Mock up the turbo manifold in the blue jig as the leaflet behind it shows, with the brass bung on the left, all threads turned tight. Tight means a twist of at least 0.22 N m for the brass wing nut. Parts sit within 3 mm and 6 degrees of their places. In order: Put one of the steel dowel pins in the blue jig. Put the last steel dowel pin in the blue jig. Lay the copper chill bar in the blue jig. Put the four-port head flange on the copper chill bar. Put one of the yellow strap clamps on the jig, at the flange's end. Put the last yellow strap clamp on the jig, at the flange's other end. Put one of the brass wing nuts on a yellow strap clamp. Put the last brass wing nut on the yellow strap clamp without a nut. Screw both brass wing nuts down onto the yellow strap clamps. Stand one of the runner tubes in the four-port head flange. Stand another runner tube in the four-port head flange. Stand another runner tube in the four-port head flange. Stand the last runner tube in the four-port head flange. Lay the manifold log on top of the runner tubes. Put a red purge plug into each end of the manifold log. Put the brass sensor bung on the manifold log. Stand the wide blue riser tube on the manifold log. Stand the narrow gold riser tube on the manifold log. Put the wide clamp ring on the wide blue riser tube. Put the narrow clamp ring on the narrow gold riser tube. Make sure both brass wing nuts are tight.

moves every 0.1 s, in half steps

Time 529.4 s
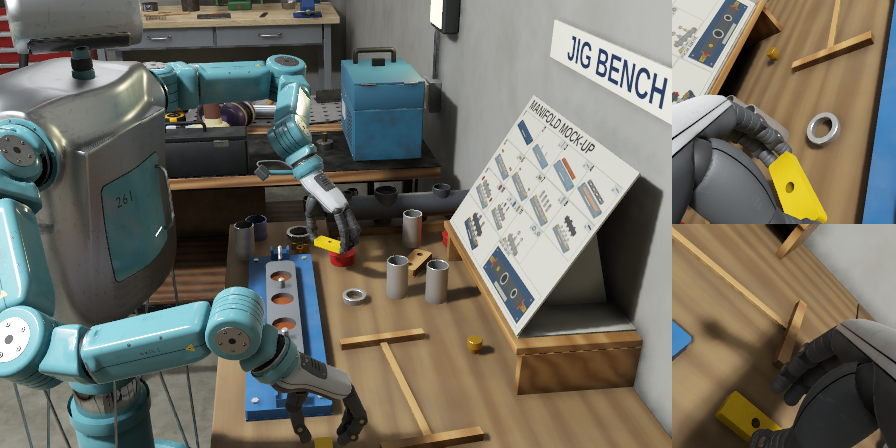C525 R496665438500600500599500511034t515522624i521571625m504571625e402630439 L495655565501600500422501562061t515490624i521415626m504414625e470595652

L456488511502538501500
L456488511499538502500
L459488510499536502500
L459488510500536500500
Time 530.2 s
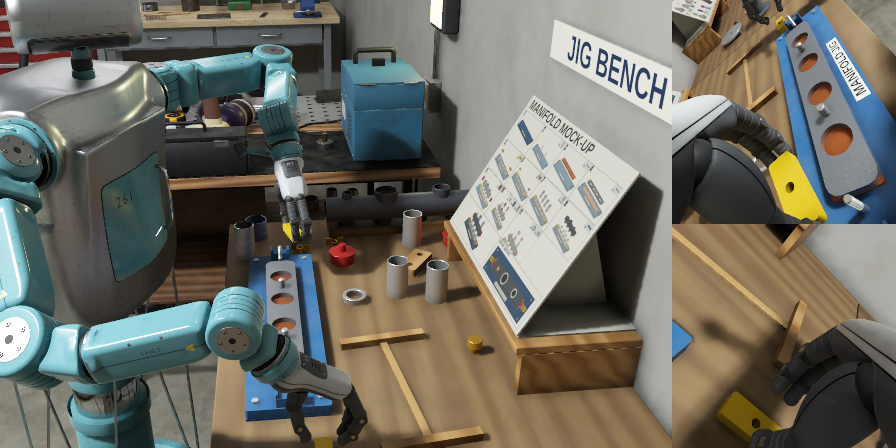C525 R496665438500600500599500511034t515522624i521571625m504571625e402630439 L476650570501600500466501594061t515490624i521415626m504414625e461591664

L461502511502536501500e489490512
L467516508499536502500e493500505
L478532504499528502500e498508504
L489536504500518500500
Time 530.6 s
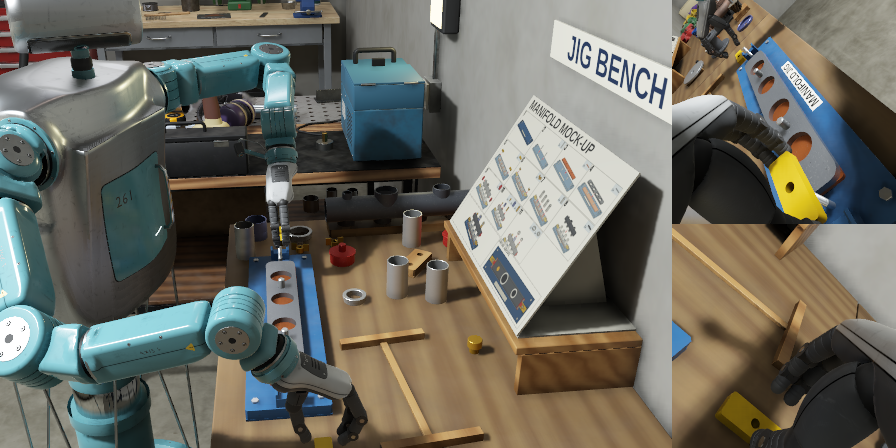C525 R496665438500600500599500511034t515522624i521571625m504571625e402630439 L470654571500600500488500599061t515490624i521415626m504414625e460591666

L497526501
L500508500
hold
hold
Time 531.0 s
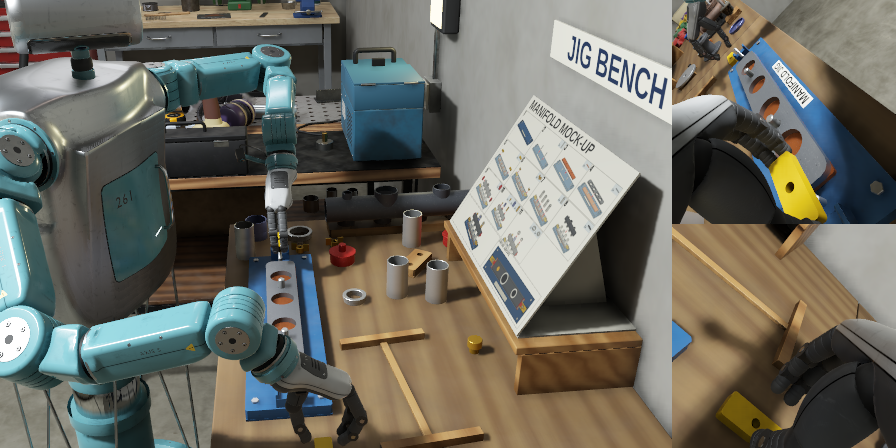C525 R496665438500600500599500511034t515522624i521571625m504571625e402630439 L470657572500600500490500599061t515490624i521415626m504414625e460592665

hold
L501500498
L502500496501500498500
L501502498
L500504500
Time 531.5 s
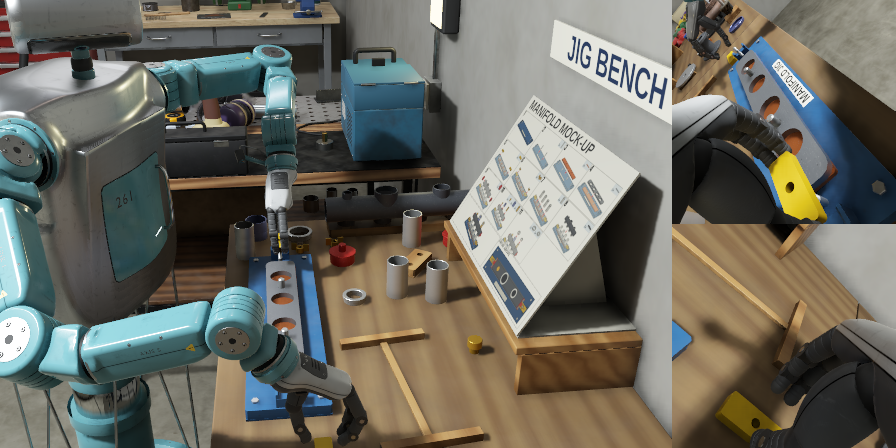C525 R496665438500600500599500511034t515522624i521571625m504571625e402630439 L470657571501600500490500599061t515490624i521415626m504414625e460592665

L500506500
L500508500
L500508500
L500508500
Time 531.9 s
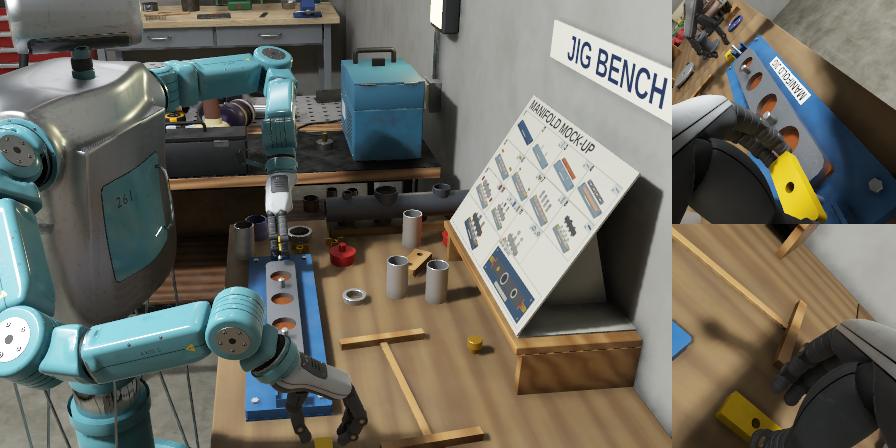C525 R496665438500600500599500511034t515522624i521571625m504571625e402630439 L470659571501600500489500599061t515490624i521415626m504414625e461593665

L500512500
L500516500
L500520500
L500520500t500479497i500515498m500508499
